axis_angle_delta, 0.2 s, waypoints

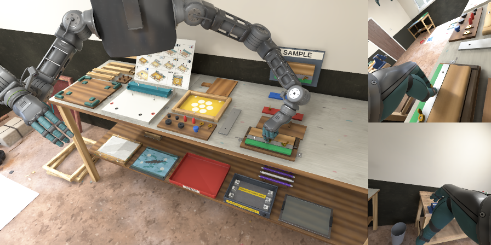R 631 -201 429, 9 51 -86, 83 43 34, 96, tips 15 -12 123, 21 106 124, 4 106 125, -13 107 122. L 397 510 55, 2 1 -100, -31 95 0, 0, tips 25 -43 122, 15 -63 125, 7 -45 63, -10 -43 56. Base. Camera 1230 104 869, -79 3 -62, 11 99 -9

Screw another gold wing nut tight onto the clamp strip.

right position: -0.1 0.0 -0.1
left position: -0.4 -0.2 0.0; rotation: -0.04 0.02 1.00 18.1; gripper: 1.0; thumb: -0.9 1.7 0.2; index: 0.0 -0.5 0.0; middle: -0.1 0.1 0.8; ring: 0.0 0.2 0.7
base: 0.0 0.0 0.0
